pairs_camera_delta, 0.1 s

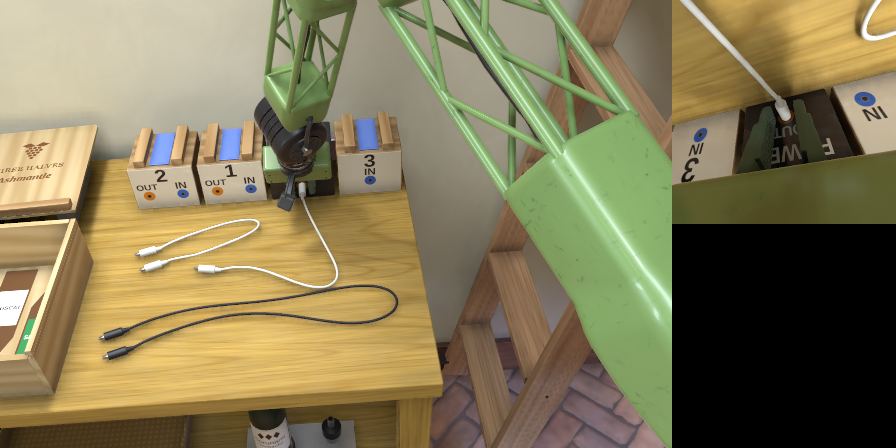R -62 -63 1282, 3 36 93, -100 7 0, 25. Base. Camera 1697, -5 -73 -68

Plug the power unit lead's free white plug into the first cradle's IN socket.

position x=-6 y=-5 z=-27 rotation rx=-0.4 ry=-1.9 rz=-2.3 | base forward=+0 left=+0 turn_left=+0.0
